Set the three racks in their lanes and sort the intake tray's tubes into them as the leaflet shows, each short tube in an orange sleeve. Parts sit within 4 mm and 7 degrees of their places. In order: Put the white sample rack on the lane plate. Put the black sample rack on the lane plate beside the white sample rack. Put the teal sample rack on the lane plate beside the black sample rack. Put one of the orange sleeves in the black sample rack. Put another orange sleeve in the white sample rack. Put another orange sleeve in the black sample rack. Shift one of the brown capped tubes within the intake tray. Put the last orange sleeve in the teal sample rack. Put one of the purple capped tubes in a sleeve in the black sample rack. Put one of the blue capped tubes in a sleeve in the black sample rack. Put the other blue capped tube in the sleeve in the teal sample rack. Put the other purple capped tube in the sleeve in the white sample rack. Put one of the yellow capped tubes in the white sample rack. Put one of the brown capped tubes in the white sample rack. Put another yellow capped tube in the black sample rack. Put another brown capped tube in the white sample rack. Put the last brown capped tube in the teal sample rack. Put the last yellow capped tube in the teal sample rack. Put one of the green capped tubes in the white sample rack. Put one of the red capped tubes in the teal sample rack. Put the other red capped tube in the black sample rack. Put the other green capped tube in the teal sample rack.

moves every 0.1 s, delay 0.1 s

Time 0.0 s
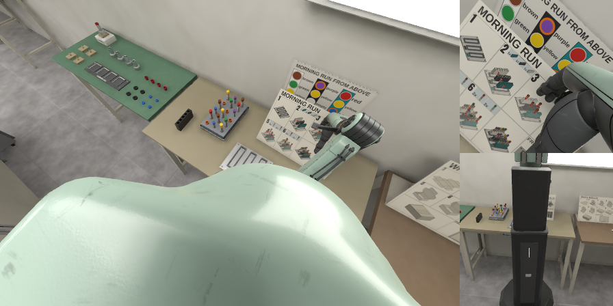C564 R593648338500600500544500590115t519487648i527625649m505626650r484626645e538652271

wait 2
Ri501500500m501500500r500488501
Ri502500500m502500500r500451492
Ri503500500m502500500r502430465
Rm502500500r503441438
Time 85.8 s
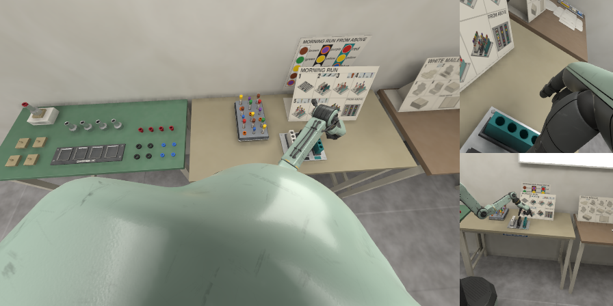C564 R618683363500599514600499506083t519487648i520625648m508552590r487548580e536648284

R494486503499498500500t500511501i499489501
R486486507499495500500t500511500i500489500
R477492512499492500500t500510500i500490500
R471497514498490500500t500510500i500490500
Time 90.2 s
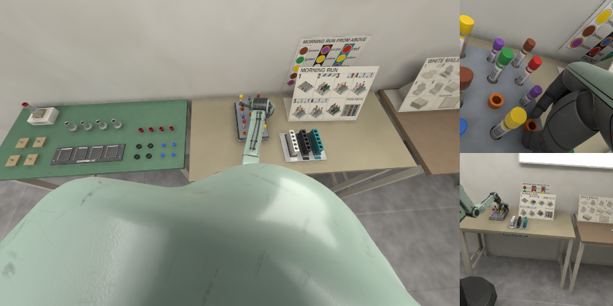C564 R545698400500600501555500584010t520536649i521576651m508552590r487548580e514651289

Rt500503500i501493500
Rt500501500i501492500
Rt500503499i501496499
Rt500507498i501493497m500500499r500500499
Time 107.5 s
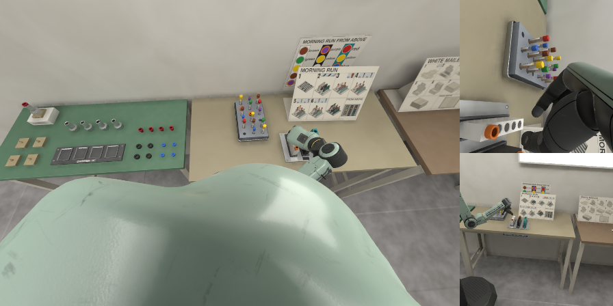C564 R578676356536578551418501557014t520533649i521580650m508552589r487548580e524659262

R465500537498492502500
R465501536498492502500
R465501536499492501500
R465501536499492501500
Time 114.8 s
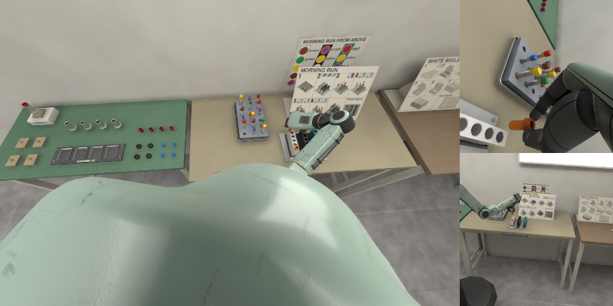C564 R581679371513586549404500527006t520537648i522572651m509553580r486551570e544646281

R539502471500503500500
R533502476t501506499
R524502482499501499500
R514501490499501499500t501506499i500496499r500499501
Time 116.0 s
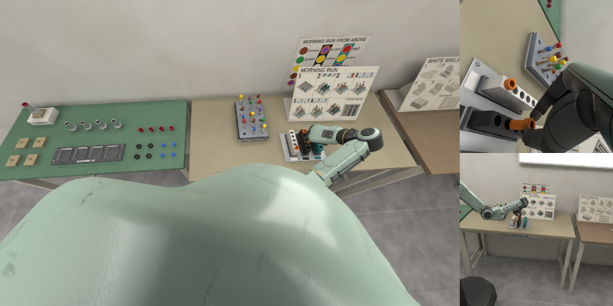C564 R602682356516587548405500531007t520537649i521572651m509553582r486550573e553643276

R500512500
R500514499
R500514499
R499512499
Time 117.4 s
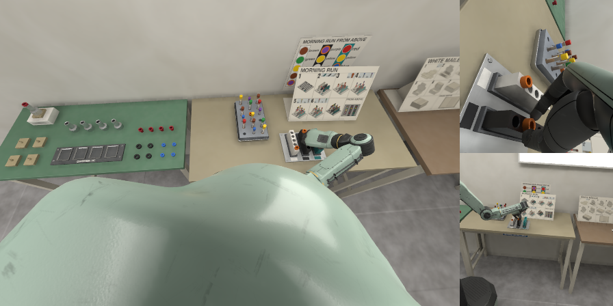C564 R601691356516587548405500531009t520535649i521573651m509553582r486550573e552644275

Rt500495500i499505500
Ri499507500m500500503r500499503
Rt500498500i499505500r500499505
Rt500501500r500499505
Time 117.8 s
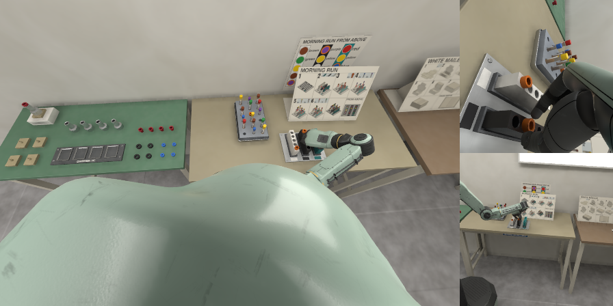C564 R601691356516587548405500531015t520531649i520578651m509553582r487549574e552644275

Rm499500503
Rr500500502
R500494501t500502500i500499500m499500503
R500484501m500500502
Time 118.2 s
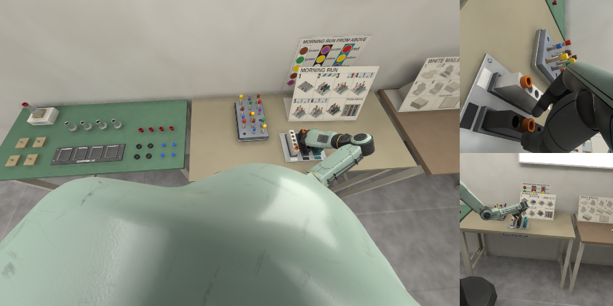C564 R601691356516587548405500531016t520532649i520580651m508553586r487548579e552644275

R496473503499501500500m500500502
R488465507498503501500i500499499m500500502
R477469515496505502500
R466482523494507503500
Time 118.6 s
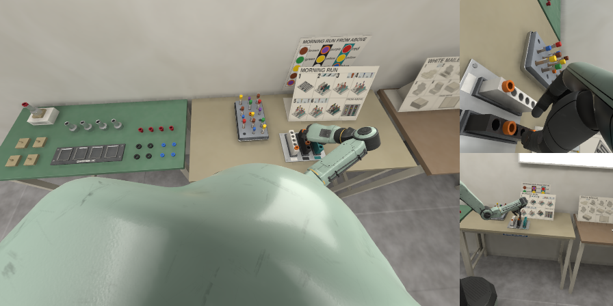C564 R598678358517588545406500534013t520534649i520579650m508553589r487549579e550645278

R459492528493508503500
R457497529493508503500
R456499529494509504500
R456500529494509504500
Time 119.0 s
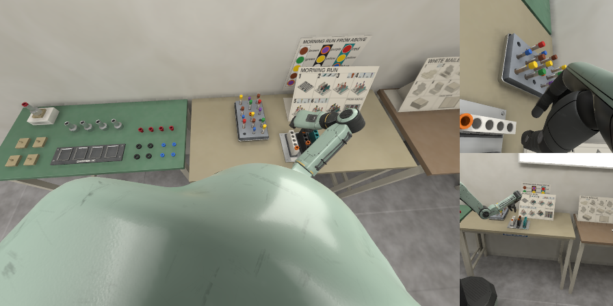C564 R580675369518593533411501546013t520534649i520579650m508553590r487549579e541646283

R456500528494509504500
R457499529494509504500
R457500529494509505500
R457500528495509505500
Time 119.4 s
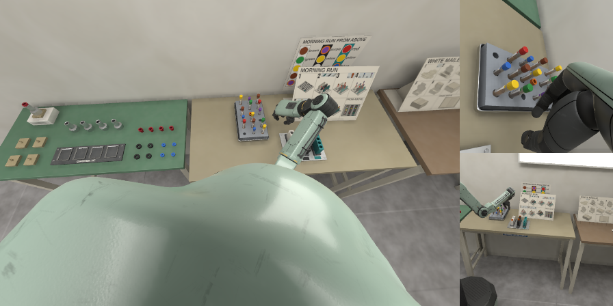C564 R563675380516596522418501557013t520534649i520579650m508553590r487549579e535646288

R457500528495509505500
R458499528495509505500
R458499528495508505500
R457500528495508506500
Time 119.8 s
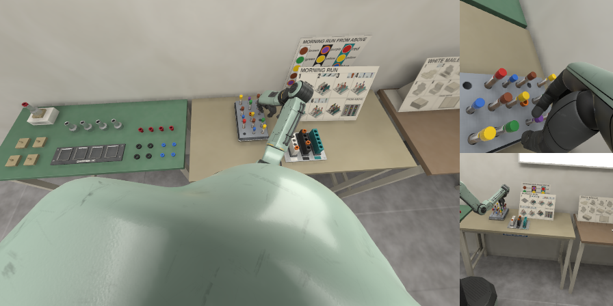C564 R541675394511599510428501569013t520534649i520579650m508553590r487549579e527643298

R459500528496509506500
R460500527496509506500
R466499523497507505500
R476500516498505504500
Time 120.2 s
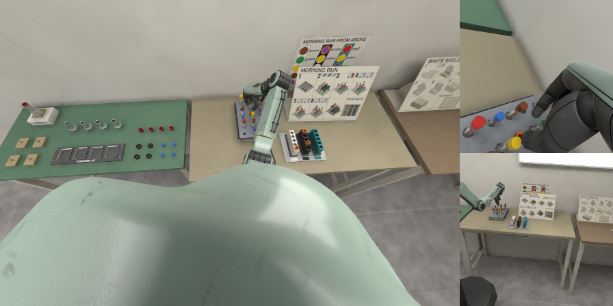C564 R523675406503600501437501578013t520534649i520579650m508553590r487549579e521639306

R487500509500503502500
R495500503
hold
R501500500500500500500
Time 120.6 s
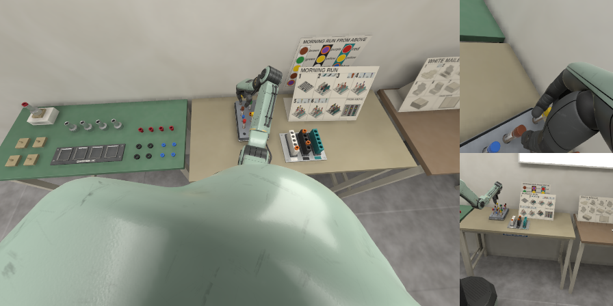C564 R518675409500600500440500580013t520534649i520579650m508553590r487549579e520638307

R501500500
hold
R500506500
R500517500
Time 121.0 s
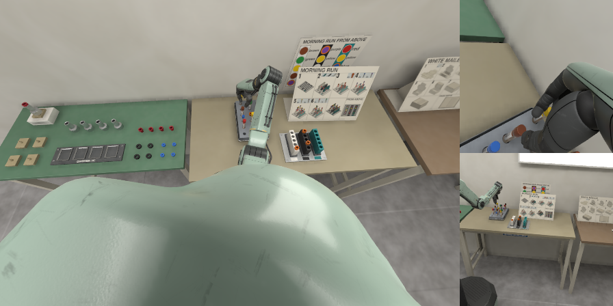C564 R518675409500600500440500580013t520534649i520579650m508553590r487549579e520638307

R500523499500500501500t499504500i500498501
R500523499t499505500i500496501
R500517500t500505500i501495500
Rt500505500i501493500
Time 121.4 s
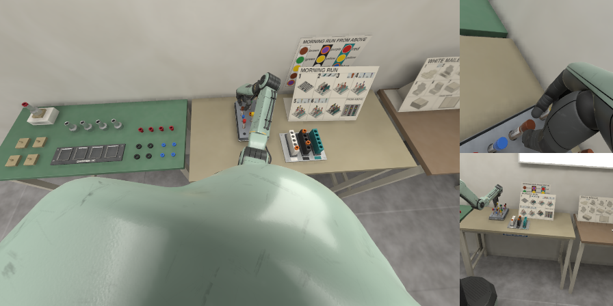C564 R518684409499600499440500580009t519537649i520577651m508553590r487549579e520639306

Rt500505500i501493500
Rt500501499i500498499
R500500500t500503498i500497498m500500498r500500498
Rm500500496r500500497
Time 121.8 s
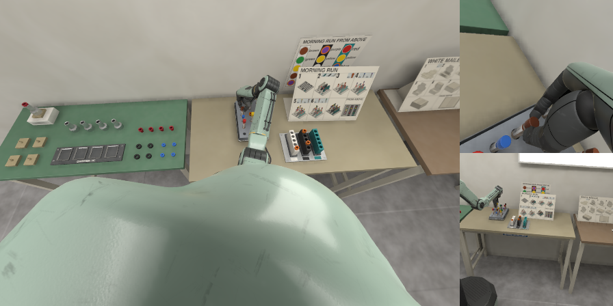C564 R518685409500600500440500580005t519539649i521573651m508553590r487549579e519640306

R500500500t501506499i501495499r500500497
R500495500m500499497r500500497
R500486500
R500477500
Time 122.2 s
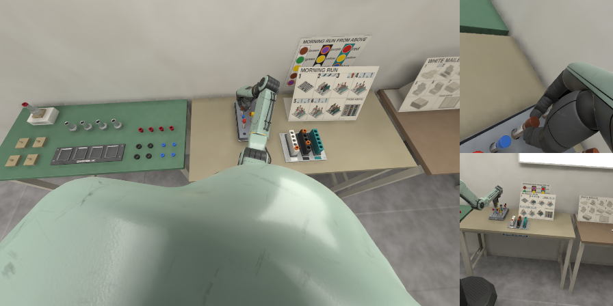C564 R518684409500600500440500580004t520540649i521573650m508553585r487549575e520639306

R500473500
R500469500m500500499
R500464501
R500467506
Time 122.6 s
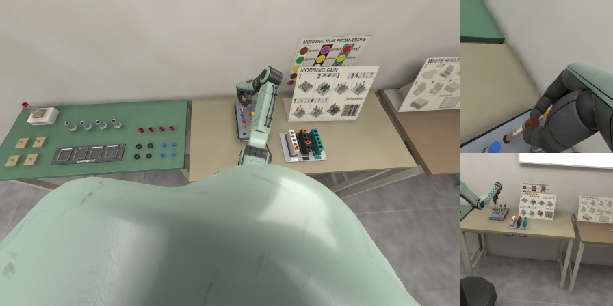C564 R518673409500600500440500580004t520540649i521573651m508552585r487549575e520638307

R499478514
R498491518
R498499518
R499509515
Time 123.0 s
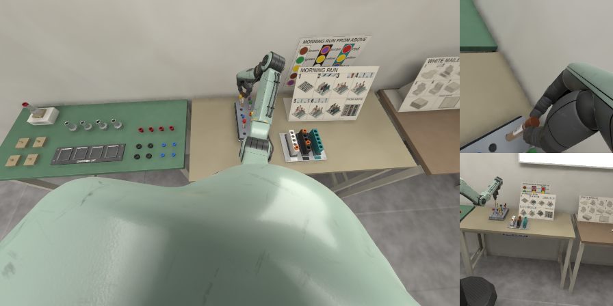C564 R517663415500600500440500580004t520540649i521573651m508552584r487549575e521632314

R500521513
R500526509
R500523504
R500516501
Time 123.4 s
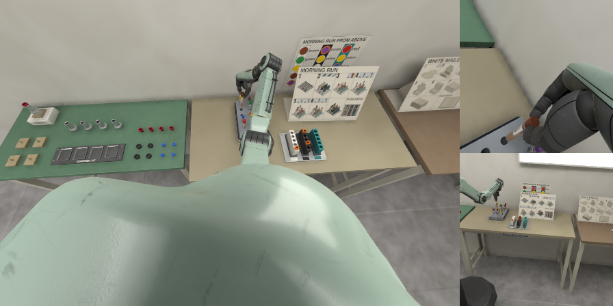C564 R517672420499600499440500580004t520540649i521573651m508552584r487549575e521629317

hold
hold
hold
hold
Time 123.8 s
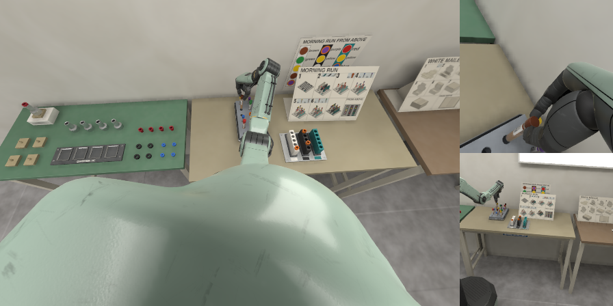C564 R517675420499600500440500580004t520540649i521573651m508552584r487549575e521630316

R500504500
R500508500
R501511499
R501512499
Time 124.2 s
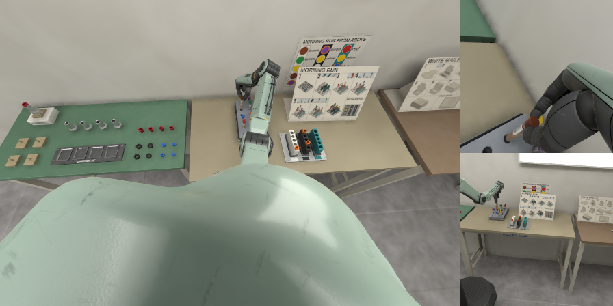C564 R517676420500600500440500580004t520540649i521573651m508552584r487549575e520630316

R500514499
R500515499
R500513499
R501510500
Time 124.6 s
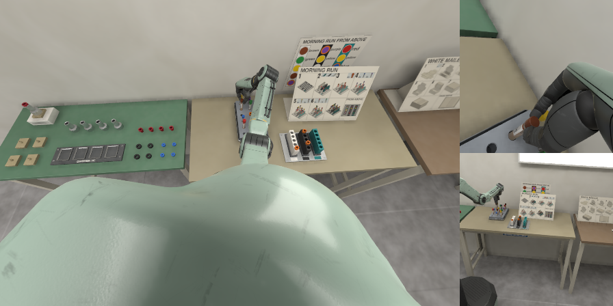C564 R517683420499600500440500580004t520540649i521573651m508552584r487549575e520631315

hold
R500501500
hold
hold
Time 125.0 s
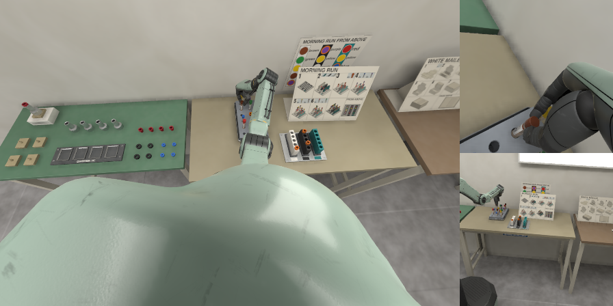C564 R517685420499600500440500580004t520540649i521573651m508552584r487549575e520631315

Rt500502500i500497500
Rt500499500i500499500
Ri500501500
hold
Rt500499500i500502500
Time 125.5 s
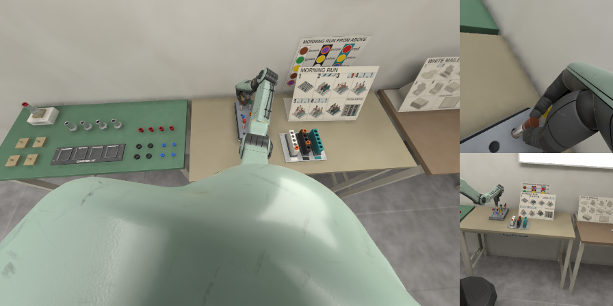C564 R517685420500600500440500580006t519538649i521573651m508552584r487549575e520631315

hold
Rt500495500i499505500
Rm500500503r500500502
Ri499504499r500500504
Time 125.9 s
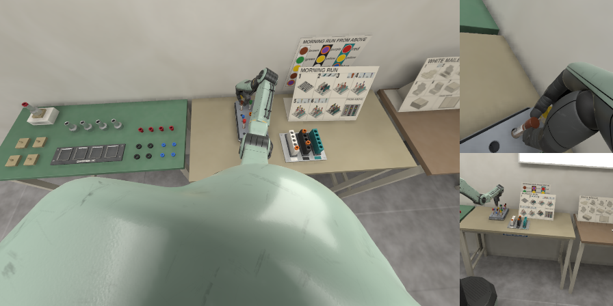C564 R517685420500600500440500580010t519535649i521577651m508552584r487549575e520631315

hold
Rm500500503r500500503
hold
R500494500t500499500
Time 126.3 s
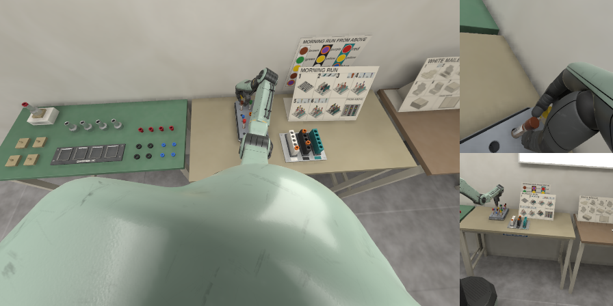C564 R517685420500600500440500580013t519533649i521579650m508552588r487549579e520631315

R500483500
R501477499500499499500
R502478498501497498500
R503485497502493497500
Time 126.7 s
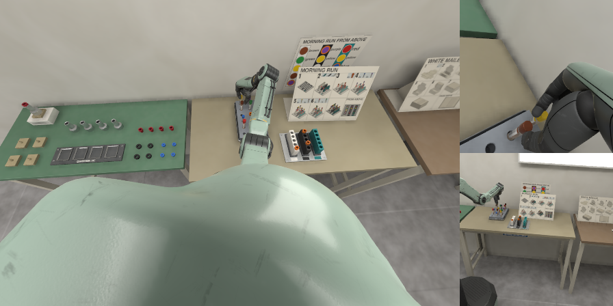C564 R517678420501600500439500579014t519533649i520580650m508552589r487549580e521631315

R505494495504489496500
R507500493505487495500
R508502491506485494500
R508502491506484494500
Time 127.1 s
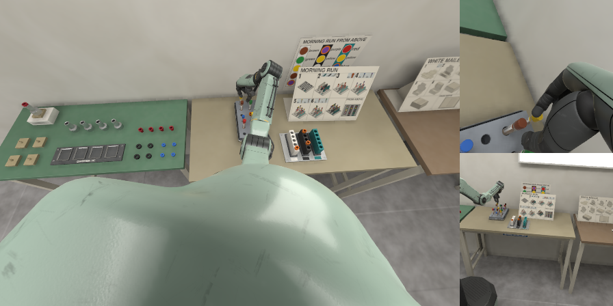C564 R520675418507599508427500568014t519533649i520580650m508552589r487549580e522632313

R508502491506485495500
R509502492507485496500
R509502491507485496500
R509502491507485496500
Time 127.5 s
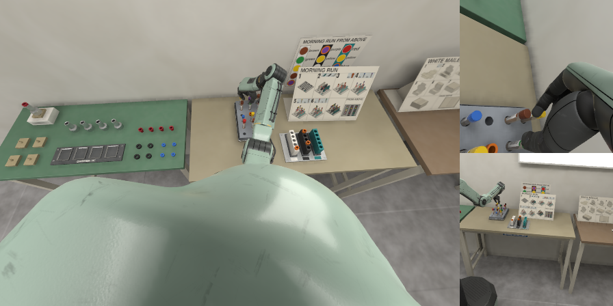C564 R524676414511597521412500548014t519533649i520580650m508552589r487549580e524635310

R509502491507484497500
R509502492508485498500
R509502492508485498500
R508502493506487498500
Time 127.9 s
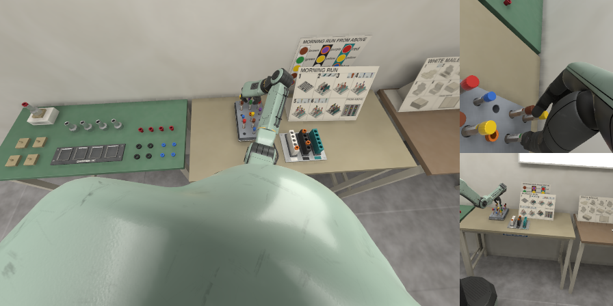C564 R528677411510594534404500529014t519533649i520580650m508552589r487549580e526636308

R506501495504491499500
R504501497502495500500
R501501499501498500500
hold
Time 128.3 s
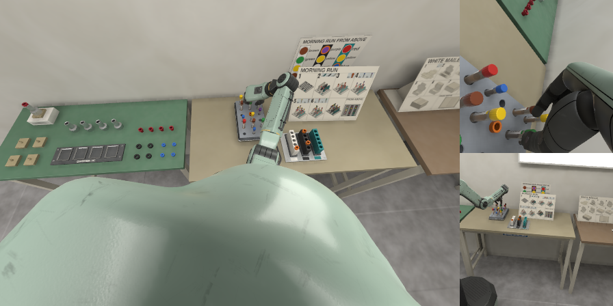C564 R530677409506591542401500515014t519533649i520580650m508552589r487549580e528637307

hold
hold
R500510499
R500521499
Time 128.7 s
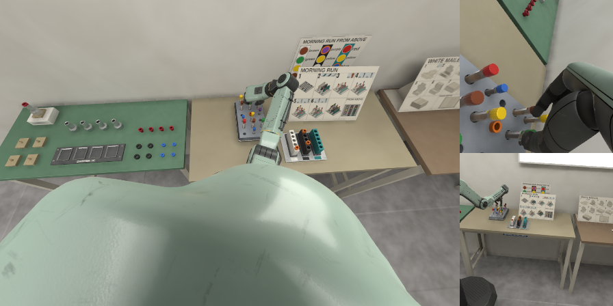C564 R530679409506591542401500514014t519533649i520580650m508552589r487549580e528637306

R500531499
R500535500
R500531500
R500522500
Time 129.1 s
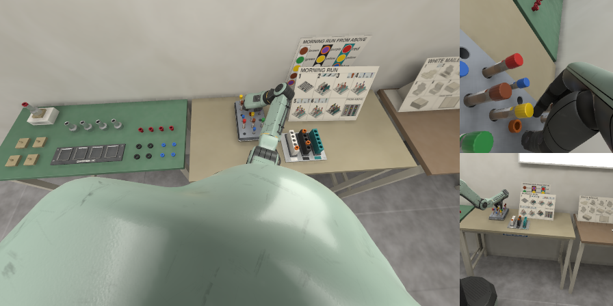C564 R530692409506591542401500514014t519533649i520580650m508552589r487549580e527638305

R500515499
R500511499
R500506500
hold
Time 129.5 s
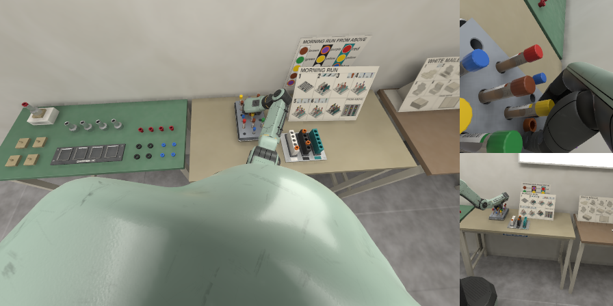C564 R530698409506591542401500514014t519533649i520580650m508552589r487549580e527638305

hold
Rt501505500i500498500
Rt500506500i500496500
hold
Rt501506500i501495500
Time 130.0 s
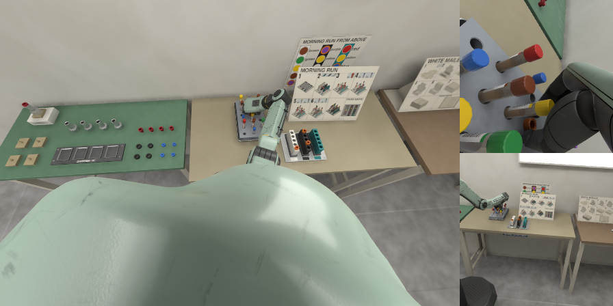C564 R530698409506591542401500514009t519537649i520578650m508552589r487549580e527638306

Rt501501500i501495500
Ri501495500
Ri500494500
Rt500504499i500497499
Rt501509498i501494498m500500499r500500498
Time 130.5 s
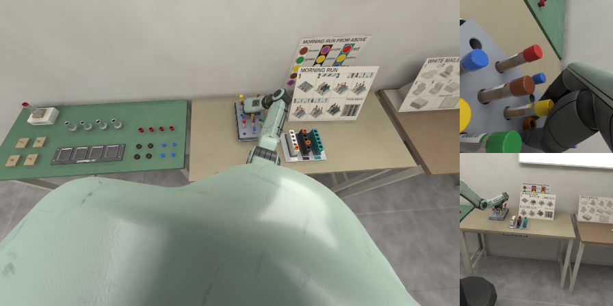C564 R530698409506590542401500514007t519537649i521574651m508552589r487549580e527638306

Rt501513497i502491497m500500496r500500496
Ri502490497
Rt501512497m500500496r500500496
Ri501489497m500500496r500500497
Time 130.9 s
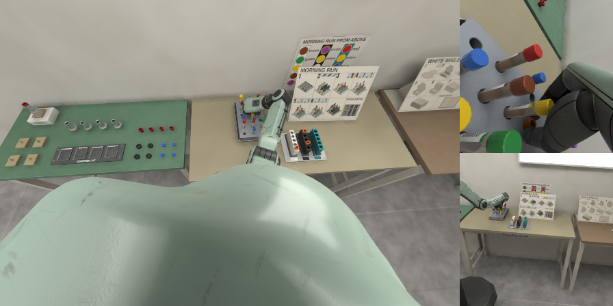C564 R530698409506590542401500514005t519539649i521574650m508552586r487549576e527638306

Rm500500496r500500497
Rm500500496r500501497
R500496500t502510497i502491497m500500496r500501497
R500486500i501492498m500500496r500501497
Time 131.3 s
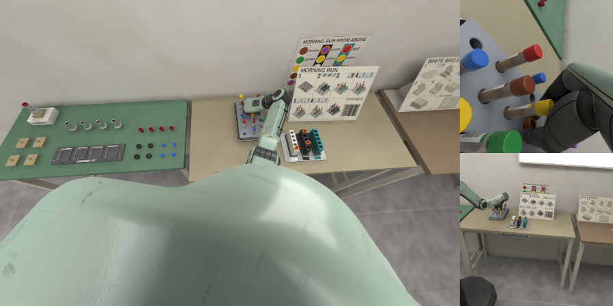C564 R530698409506591542401500514005t519539649i521574650m508553581r487549572e527638305

R500475500t502506498i501495498m500501497r500501497
R500469500t501505499i500496499m500501500r500501500
R503468498m500500502r500500502
R509469496500501500500m500500503
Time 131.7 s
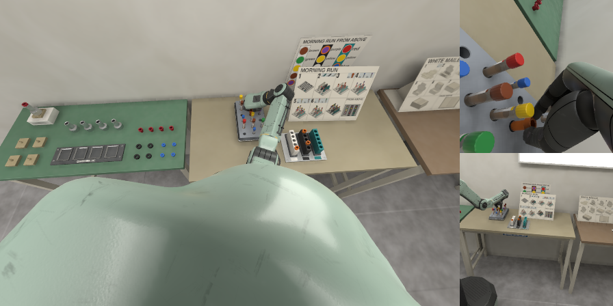C564 R530686409506590542401500514006t519539649i521574650m508553578r487551570e527638305

R521477490499502500500r500499502
R535489482499502500500t501506498i501494498r500500501
R544497477500502500500i501493498
R548499475500503500500t501507498m500500499r500501499
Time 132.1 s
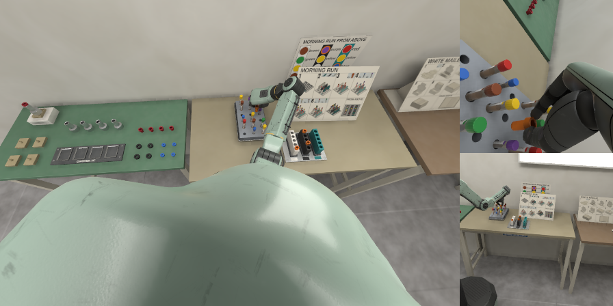C564 R539678404507591542401500516006t519539649i521575650m508553580r487550572e531639303

R548499475500503500500
R547500475499503500500
R547500476499502500500
R548499476500502500500
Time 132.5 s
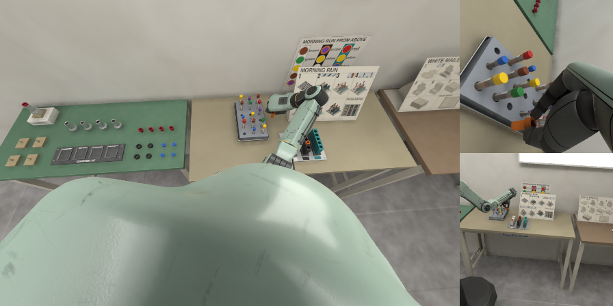C564 R563678392509591541402500521006t519539649i521574650m508553580r487551571e542639296

R549499475500503500500
R548499475499503500500t501505499i501496499m500500501
R547499475499503499500r500499501
R547499475499503499500m500500502
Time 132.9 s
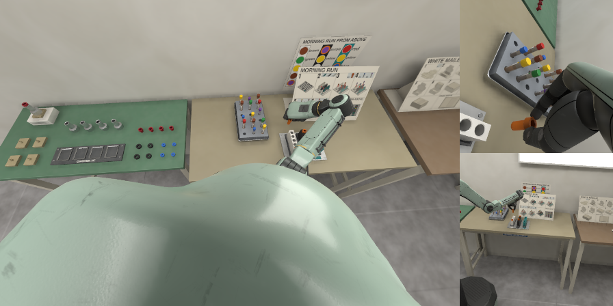C564 R584677381510591541403499525006t519539649i521574650m508553580r487551571e552636292

R548499475500503500500r500499502
R548498475500503500500
R546499476499503499500
R542500478499503499500
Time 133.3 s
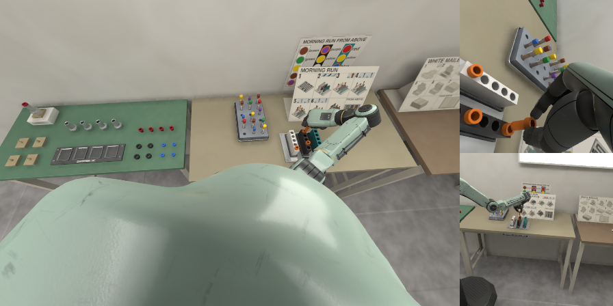C564 R603677371511591541404499528006t519539649i521575650m508553581r487549573e561632289

R532503483
R519509490
R509511495500501499500
hold
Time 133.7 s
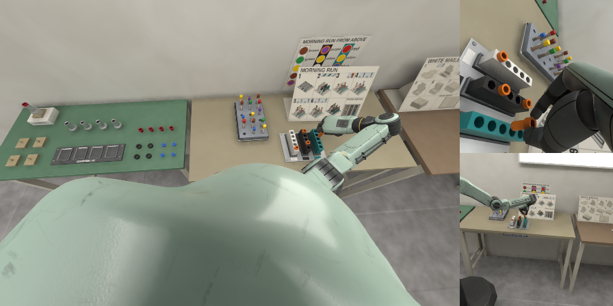C564 R617680363513591540405499531006t519539649i521575650m508553582r487549573e569625287

hold
hold
hold
R500503501501500502500
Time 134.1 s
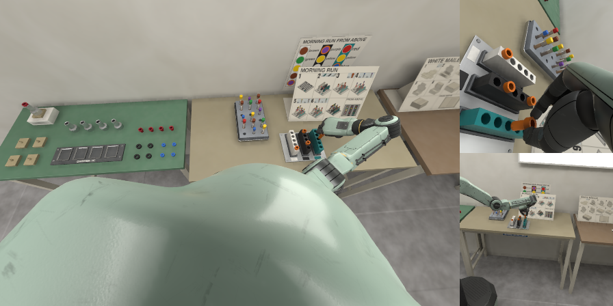C564 R618680363514591540405500532006t519539649i521575650m508553582r487549573e569625287

R500506501502500503500
R500508500501500503500
R500510500501500502500
R500513500
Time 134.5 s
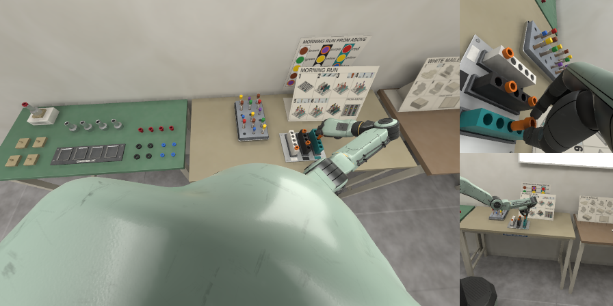C564 R618683363510590542405496531006t519539649i521575650m508553582r487549573e571624287

R500515500
R500514500
R500512500
hold
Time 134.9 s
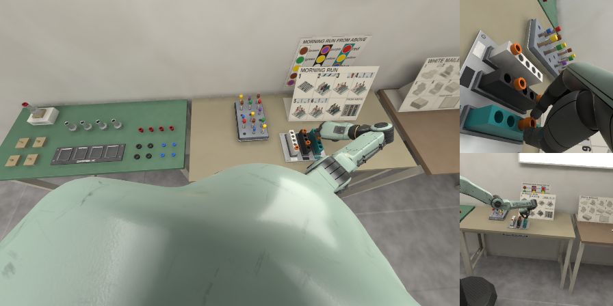C564 R618689363509590542405495531006t519539649i521574650m508553582r487549573e572622287

R500501500
hold
hold
Rt501503500i500498500
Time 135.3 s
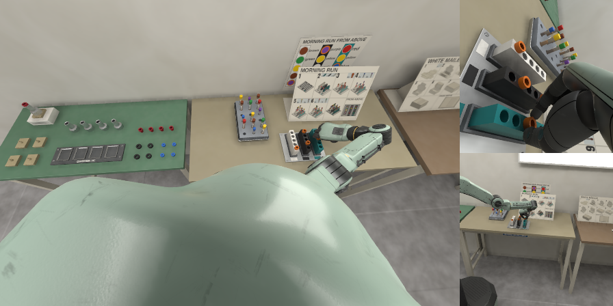C564 R618691363510590542405496531006t519539649i521574650m508553582r487549573e572622288

Rt500501500i500499500
Rt500499500i500501500
hold
Rt500499500i500501500
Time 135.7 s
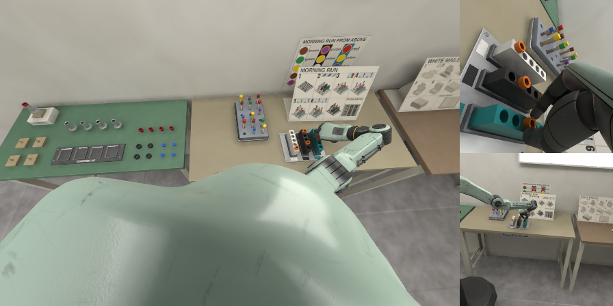C564 R618691363510590542405496531008t519538649i521576650m508553582r487549573e572622288

Rt500499500i500502500
Rt500495500i499504500
hold
Rm500500502r500500501
